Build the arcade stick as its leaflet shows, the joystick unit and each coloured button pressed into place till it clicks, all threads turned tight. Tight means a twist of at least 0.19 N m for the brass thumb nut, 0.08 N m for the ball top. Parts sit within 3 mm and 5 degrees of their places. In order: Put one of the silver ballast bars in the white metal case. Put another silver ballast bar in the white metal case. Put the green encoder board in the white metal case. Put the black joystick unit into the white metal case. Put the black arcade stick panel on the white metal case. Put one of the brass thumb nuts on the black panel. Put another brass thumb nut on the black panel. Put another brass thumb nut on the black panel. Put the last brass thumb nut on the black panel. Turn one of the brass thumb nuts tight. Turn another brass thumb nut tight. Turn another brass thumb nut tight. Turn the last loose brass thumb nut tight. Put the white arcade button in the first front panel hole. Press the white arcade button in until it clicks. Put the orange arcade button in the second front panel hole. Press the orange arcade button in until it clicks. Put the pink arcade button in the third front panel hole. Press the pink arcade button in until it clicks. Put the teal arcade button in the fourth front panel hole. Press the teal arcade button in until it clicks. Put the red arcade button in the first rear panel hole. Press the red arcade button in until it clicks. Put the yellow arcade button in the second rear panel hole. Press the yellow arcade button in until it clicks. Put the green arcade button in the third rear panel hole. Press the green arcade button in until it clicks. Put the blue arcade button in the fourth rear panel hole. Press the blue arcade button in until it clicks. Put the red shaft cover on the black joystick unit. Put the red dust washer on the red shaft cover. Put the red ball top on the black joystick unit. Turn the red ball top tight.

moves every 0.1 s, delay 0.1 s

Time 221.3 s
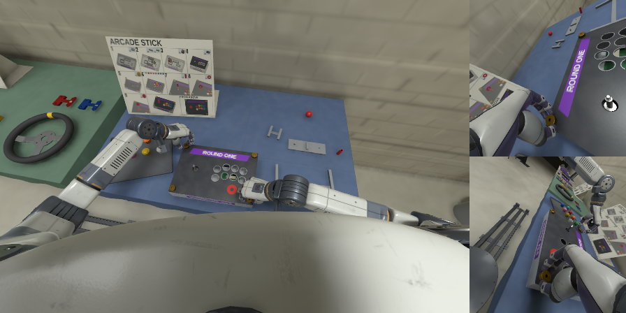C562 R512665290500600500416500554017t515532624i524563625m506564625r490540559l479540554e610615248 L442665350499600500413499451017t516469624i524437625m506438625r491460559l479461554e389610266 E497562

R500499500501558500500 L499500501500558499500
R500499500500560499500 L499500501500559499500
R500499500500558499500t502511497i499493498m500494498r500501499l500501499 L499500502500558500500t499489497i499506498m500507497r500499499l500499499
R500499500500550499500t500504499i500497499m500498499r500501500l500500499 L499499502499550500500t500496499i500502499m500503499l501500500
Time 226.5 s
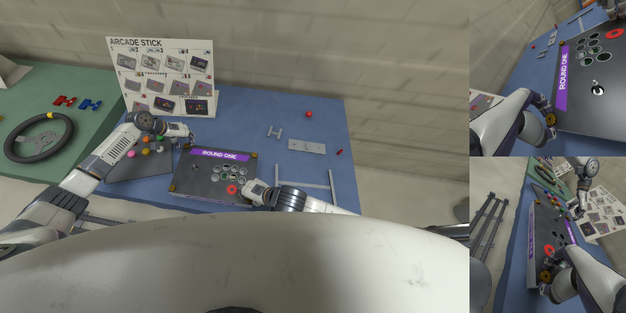C562 R512666290501600501411500545023t515528624i524567625m506566625r491540558l478540554e611613252 L442666350500600499418499442026t516473624i524432626m506432626r491461561l479461555e389611265 E497562

R501500501499446501500m500501501r499501504l501500502 L502500499501446500500i499501499r500500502l500500502e515525468
R501500502499445500500 L502499500501445500500m500500499r500500502l500500502
R500500502499444500500e485486554 L502500500501444500500
R500499501498442501500r500499501l500500501 L501500500500442500500r500500502l500500502
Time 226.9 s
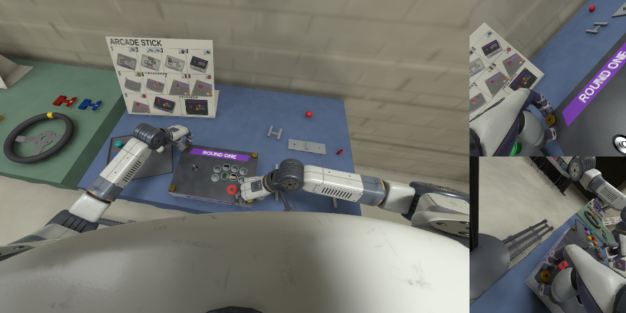C562 R512666290501600501404502472026t515527625i524567625m506568626r490541562l479540556e611603276 L442665350501600500480500402026t516474624i523433625m506433625r491461564l479462558e398622254 E497562

R499499500498440501500l500499501 L501500500500440501500
R499499501499445500500t500506500i500494500m500494500r500500504l500499504 L501499500500444501500t499496500i500503500m500504500r499499502l500499501
R498499501499456500500 L502500500500456501500
R499499500499476500500t500506500i500494500m500497500 L501500500500476501500t500496500m500504500e524504508
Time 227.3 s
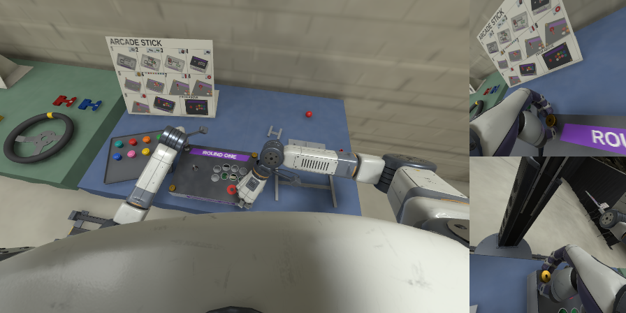C562 R512665290500600501447500415019t515530625i524564626m506565626r490540566l478539559e598603292 L443665350501600500551499414021t515471624i523435625m506435625r490460566l479461559e422632253 E497562

R500500500499501500500t501503499i499498499m500498498 L500500500500501502500t500501500i500503500m500499500
R500500499499526500500t501510497i498495498m500495497r500500497l501500498 L500500500500525501500
R501500499500544500500t501515495i498493497m500492496 L500500499500544500500i500503501
R501500499500554500500t502514495m500493497l501500497 L500500499500554500500t500495499i500499500m500502500e437476499
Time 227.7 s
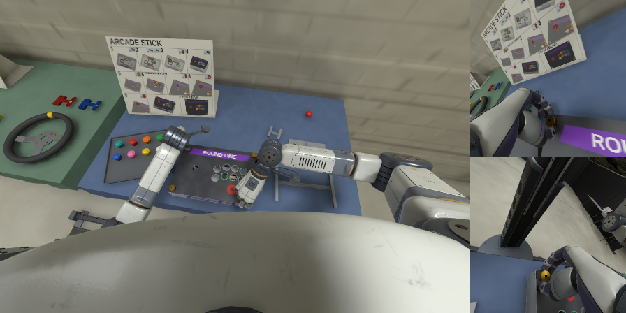C562 R512666290500600500434500425018t514531624i524563625m506564625r490541565l479539559e600603290 L443665350500600500537500407022t515473624i523437625m506434625r490460566l479461559e419631253 E497562

R500499499500558500500t502515495i499493498m500492497r500500497l501500497 L498500499500559500500t501489498i500503499m500506499r500499498l500500498
R500499499500558500500i499492498 L498500500500558500500t501483495i499506497m500508497r500500497
R500499499500555501500r500500497l500500498 L498499501500555499500i499508497m499508497l501500497
R500499499501553501500r500500497l500500498 L499499501500553499500t500484495i499509497m499509496r500500497
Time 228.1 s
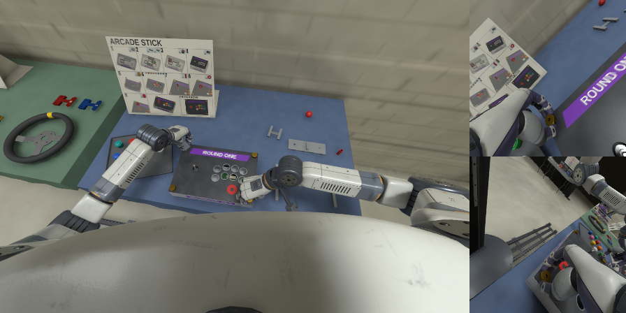C562 R512666290500600499400500503017t514532624i524563625m507565625r490540561l479539555e614605269 L443666350499600500451499413017t516469624i524437625m506436625r490460564l479461557e391616258 E497562

R499499499501551500500 L498499501500551499500m500508497r500500497l501499498e487476529
R499499499501552500500t503514496r500501497l500501498 L498499502500552499500l501499498
R499499499501554500500 L499499502500554499500t499485495r500500497l500500498
R499499499501557500500 L499499502500557499500l500500498
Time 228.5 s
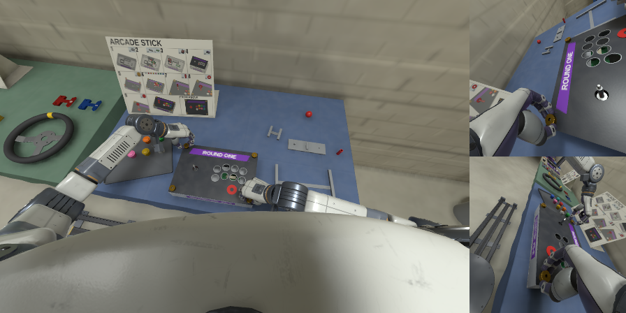C562 R512666290500600500426500568017t514532624i524563625m507565625r490541558l479540553e608616245 L442666350499600500406499466017t516468624i524437625m507436625r490460561l479460555e388608270 E497562

R499499500500559499500t504514495r500501498l500501498 L499499502500559499500
R499499500500559499500t503512496i498494498m499493497r500501499l500501499 L500499502499559499500t499488496i498507498m499507497r500500498l500500498
R500499500500551499500t501505499i499497499m500497499 L500499502499550500500t500495499i499503499m500503499r500500499l501500500
R500499499501538499500t499500500i500501500m500501500r500499501l500499501 L500499502500538500500t500501500i500499500m500499500r500500501l500500501
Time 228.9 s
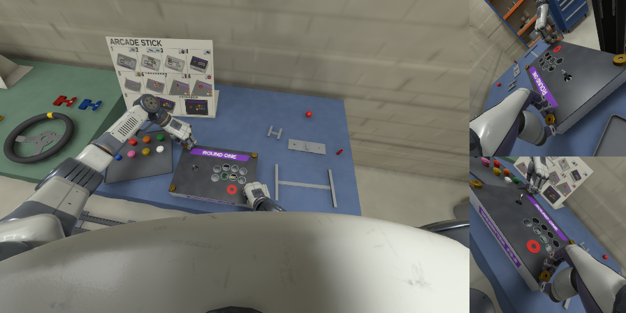C562 R512666290499600500495500600017t515532624i524564626m506564625r490542557l478541552e583628220 L442666351500600500409500541018t516468624i524436625m506436625r490460558l479460553e400603289 E497562

R500499499500514499500t499497500i500502500m501503500 L500499501500514500500t500503500i500498500m501498500
R500499499500489499500t499497500i500503500m500504500 L500499501499490500500i500499500
R501500500500466499500e548490530 L500500500499466501500
R500500500500451500500m500501500 L500500499500451501500
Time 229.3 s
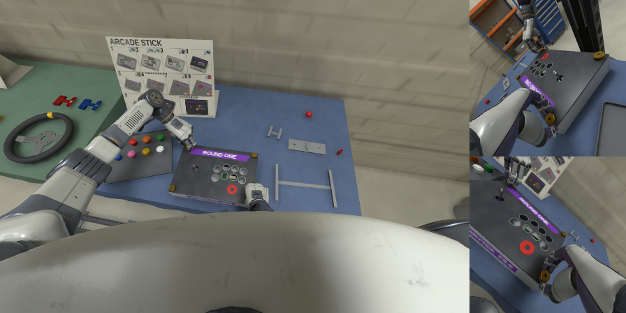C562 R512666289500600500488500599024t514528624i524567626m507568625r490541558l478540552e585628221 L442666351500600500406500535023t516471624i524433625m507433625r490460560l478460554e399603287 E497562

R501500501500443500500t500499500i500501500m500499500r500500501l501500501 L500500498500444500500
R501499500500441501500t501499500r500500502 L500500499501442499500
R501500500499442501500t501498500r500501504l501499505 L501500499501442499500m499500500
R501500501499443501500r500500504 L502499499501444499500e498524455
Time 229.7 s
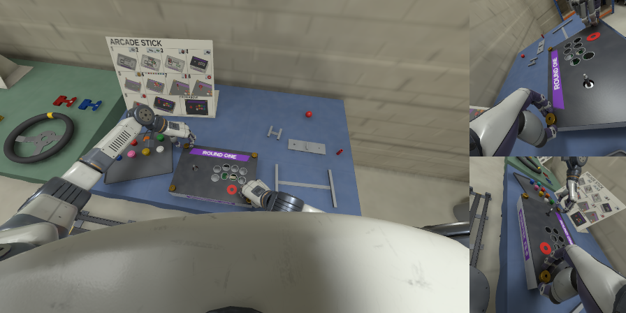C562 R512666289501600501421500561025t515527624i524568626m507568625r491541560l479540554e609616247 L442666350499600499409499458023t516471624i525433625m507433625r490460560l478460554e388609269 E497562

R501499502499444501500 L502499499501444500500e516534457
R501499502499445501500r499500502l500500502 L501500499501445500500r500500501l501500501
R501500501499446501500r499500502 L501500500501445500500t499501500r500500502l500500502e536533471
R500500502499444501500l500500502 L501500500501443500500
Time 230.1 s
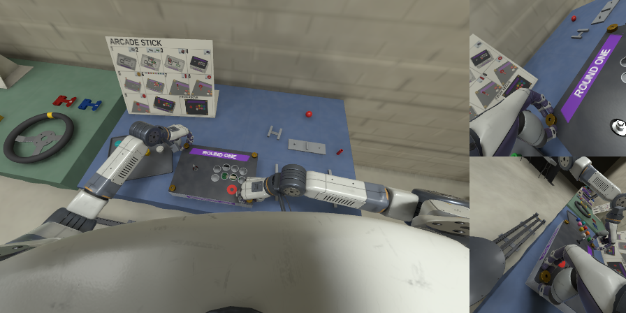C562 R512666290501600501400501498026t515526624i524568626m507567625r490541563l479539558e614605267 L442665350500600499454500411023t516471624i524434625m506433625r490460560l479460555e393618257 E497562

R499499501499442500500r500500502 L501500500500441501500t499502501i500499500r500500502l500500502
R498499501499440500500 L501500501500440501500i499499500r500500502
R498499501499446500500t500504500i499494500m500494500r500499502 L502500500500446501500t500497500i499505500m500505500r500500504l501501504e557517507
R499499501498458500500 L502500500500458501500t500495500i499505500e533506514
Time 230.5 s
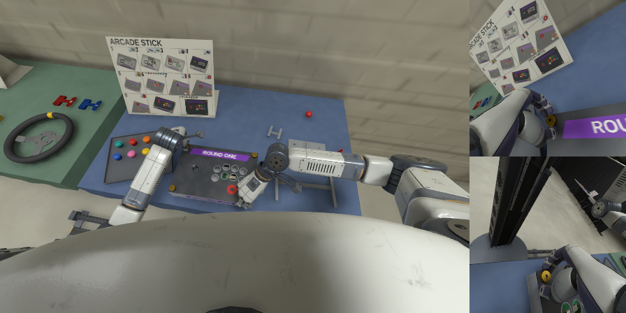C562 R512666290500600501437501422025t515527624i524567626m507567626r490541565l479539559e601601291 L443666350502600500541499409024t515473625i524434625m506434625r490460564l478460557e421632251 E497562

R499499500499473500500t500504500i500494500m500497500 L501499500500473502500t500495500i500505500m500505500e514500515
R499500500499487500500t500504500i500499499m500501499 L501500500499487501500t500499500i500501500m500501500
Rt500502500i500496499m500497499 Lt501493498i500503499m500503498r500499499l500500499
R501500500500499500500t501508498i499493498m500493498r500501498l500500498 Lt502486495i499506498m500506497r500500497l500500497
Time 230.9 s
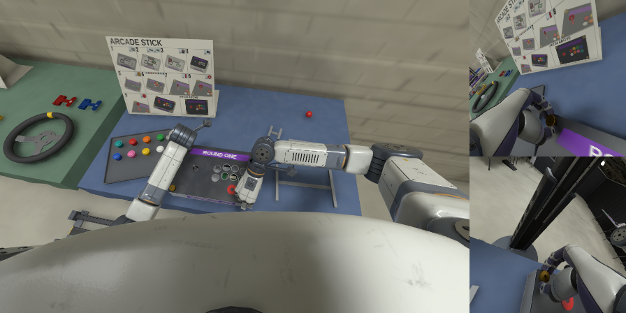C562 R512665290500600500458500409020t515530625i524564626m507565626r490540566l479539560e596601296 L443665350501600500562500421020t515471625i524437626m506436626r490460566l479461560e425632255 E497562

Rt501511497i499491498m499491498r500500497l501500497 Lt502483494i499508497m500508496l501500497
R500500500500502500500t501512496m499492497 L500500500500502500500t502484495r500500497
R501500500500512500500t501513496r500500497l501501497 L500499500500511500500t502484495i498508497m500509497r500500497l501499497
R501500500500524500500r500500497 L500499500500524500500i498508498
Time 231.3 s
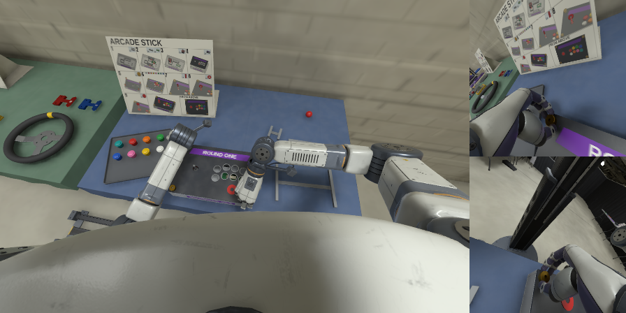C562 R512665290500600500453500412017t515531624i525562626m506563626r490540563l479539556e597601295 L443666350500600500557500418017t515469624i524438625m506437625r490460562l479461556e423632255 E497562

R501500500500539500500t502511497i498493498l500500498 L500500500500540500500r500500497
R501500500500551500500t502513496i498492497m500492497r500500497l500500498 L499500500500551500500r500500497l500500498e440479495
R501500499500556500500t503515495i498491497l500500498 L499500500501556500500
R501500499500556500500m500491496r500501497l500501498 L499500500500556499500m499508497r500499497l500500498
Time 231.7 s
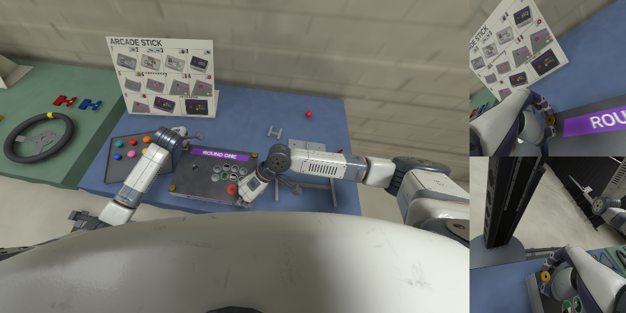C562 R512666290500600500410500456016t514531624i524562625m506563626r490540560l479540554e609601283 L443666350499600500497500400017t516469624i523437625m507438625r490460559l479460553e403625254 E497562

R501500499500555500500l500501498e520511450 L499500500500555499500
R501500499500554501500r500501498 L499500500500553499500
R501500499501553500500 L499500500500551499500m500507497r499499499l500499499
R501500499501552500500r500501499l500501499 L498500501499551499500
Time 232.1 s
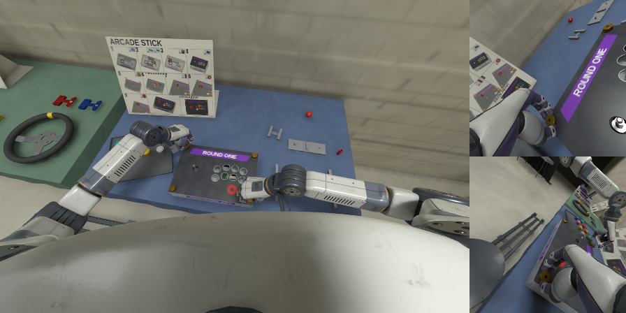C562 R512666290500600499404500528016t514531624i524562626m506563625r490541557l478541552e614607262 L443666350499600500430500429017t516469624i523437625m506438625r490459557l479460552e387611262 E497562

R500500499501553500500 L498500501499552499500
R500500499500556500500 L499500501500555500500t500484495i499509497r500498499l500499499
R500500499500558499500r500501499 L499500501500557500500
R500500499500560499500 L499500502499559500500
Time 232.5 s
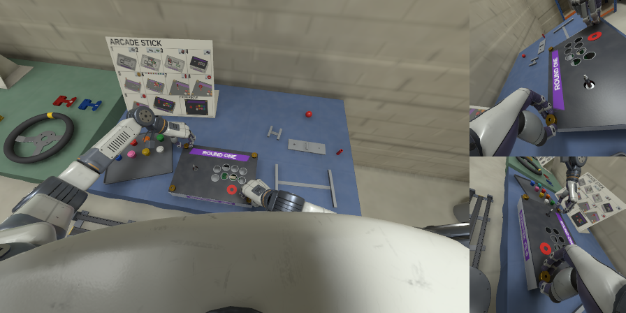C562 R511666290499600499450500586016t515531624i524562626m506563625r490542557l478542551e601622236 L442666350499600501400499495017t516469624i524437625m506437625r490457556l478458551e391606277 E497562

R500500499501556499500t502509497i499494498m500495498e432528444 L499499502499556500500t500491497i499506498m500505498
R500499498501545499500t500502500i500499500m500499500r500499500 L500499502499545500500t500499500i500501500m500501500r500501500
R500500499500527499500t500498500i500502500m500502500r500499501 L500499501499527500500t500502500i500499500m500499500
R500500499500501499500t500496500i500503500m500503500 L500499501499501501500t500504500i499497500m500497500
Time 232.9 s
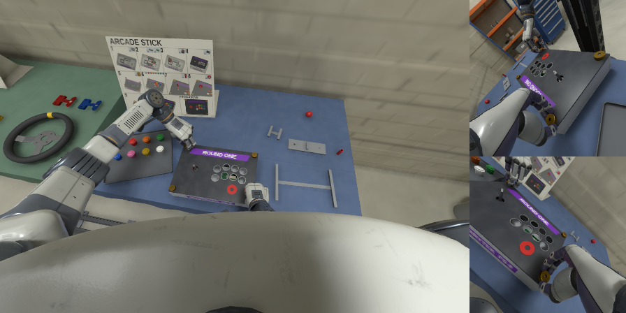C562 R512665289499600500506500600018t515530624i525563626m506564626r490542556l478542551e582629221 L442665351501600500415500552018t517469624i524435626m506436626r490457556l478458551e401602290 E497562

R501500499500477499500 L499500500500477501500
R501500500500457500500t500499500e557483538 L499501499500457501500
R500500500500447500500i500501500m500501500 L500501498500447500500t499500500
R501500500500442500500 L500500499500442500500
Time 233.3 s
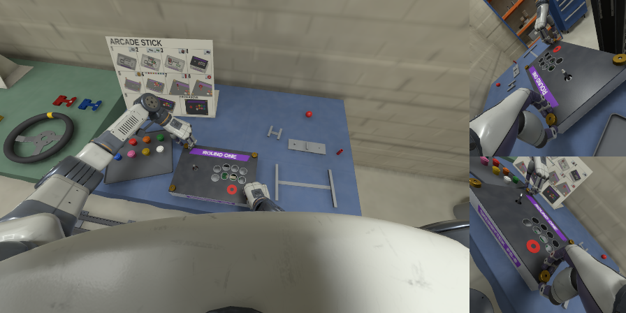C562 R512666290501600500470500595024t515527624i525566626m506567626r490541557l478542551e590627226 L442666351499600500402499518024t517473624i523433626m506434625r490458556l478458551e397604286 E497562

R501499500499442501500i499502500r500500502l500499501 L500500499500441499500r500500501l500501501
R501499501499442501500t500499500l500499503 L501499499501442499500t500501500m500499500r500501504l500502504e489519453
R501499501499444501500l501499504 L502499499501444499500e510532454
R501499502499445501500r500500502l501499503 L502500499501445500500t500501500r500501504l501501503e523536459
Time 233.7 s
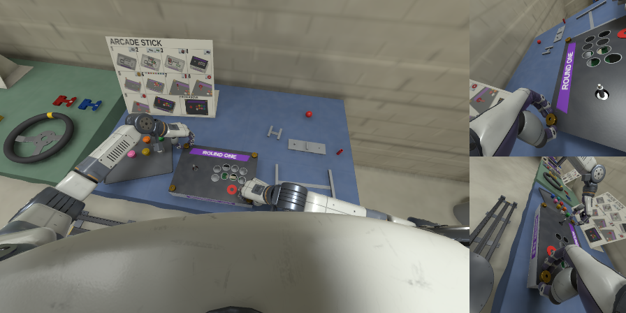C562 R512666289501600501406501535025t515527624i524568626m506567626r490541559l478541554e613609259 L443665350500600499425500434025t516473624i523433626m506433625r490459559l478460554e389613262 E497562

R501500502499446501500 L500501499500446500500r500501504l501501504
R500500502499445501500r500500502 L501500500501445501500t499500501r500501504l501501504
R499500501499445501500r500499502 L501500501501444501500r500500504
R499499501499443500500 L501500501500442501500t499500500r500500502l500500502
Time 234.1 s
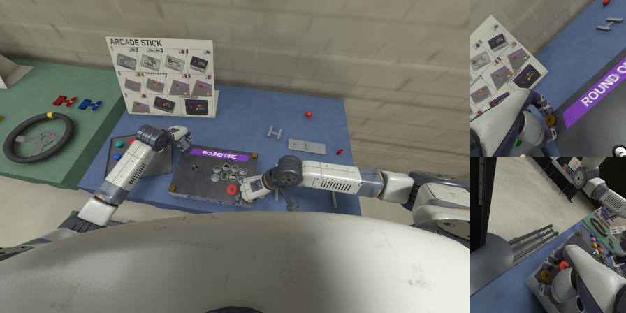C562 R512666290500600501407501462026t515527624i524568626m506568626r490541561l479540555e610600282 L443666350501600500490500400026t515473625i523433626m506433625r490460564l479461558e404626252 E497562

R499499501499442500500t500503501i500494500m500494500r500499505l500499504 L501500500500441501500t500495500i501505500m500505500r500500502
R498499501499450500500m500497500 L501500499500450501500t500494500i501506500l500500501e555515506
R498499500499464500500t500504500i500493499m500500499 L501500499500464501500t500498500i500506500m500505500
R499500499499489499500t500501500i500497499m500497499 L500500500500489501500t500497499i499502499m500502499
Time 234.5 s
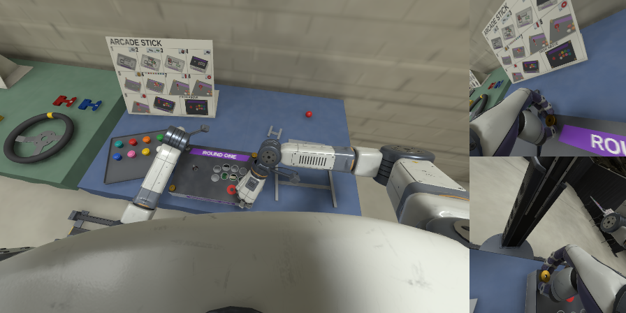C562 R512666290499600501447500415020t515529625i524564626m506565626r491540566l479539559e600599294 L443666350501600500551500414020t515471625i524437626m506436626r490460566l479461559e422633252 E497562

R500500500499514500500t501506498i499495498m500495498r500501499 L500500500500513501500t501490497i499504498m500504498r500500498l500499498
R501500499500536500500t501512496i499493498m500492498r500500497l501501498 L500501499499536501500t502483495i499506498m500506497r500500497l501500497
R501500499500550500500t502515495i498492497m500492497 L500500499500550501500t502482495i499507498m500506497l501499497e440482497
R500500499500557500500t502516495i498491497m500491497r500500497l501501497 L499500500500557500500i499508498m500508497r500500497l501499497
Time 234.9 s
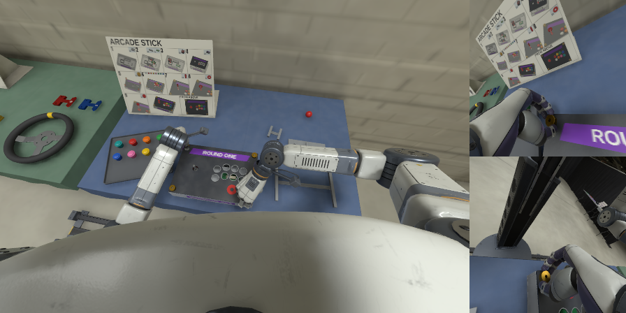C562 R512666290500600500422500438017t514531624i524563625m506564625r491540564l479540558e605600288 L443666350499600500519500402017t516469624i524437625m506437625r490460563l479461557e413630252 E497562

R500500499500557500500r500500497 L499500500500558499500t501483495r500500497
R500499499500555501500t503515496l500500498 L499500500500556499500l500500498
R501499499500555501500i499492498r499500497l500500498e513519445 L499500501500555499500r500500497l500500498e461466525
R500499499501554501500 L498500501500553499500
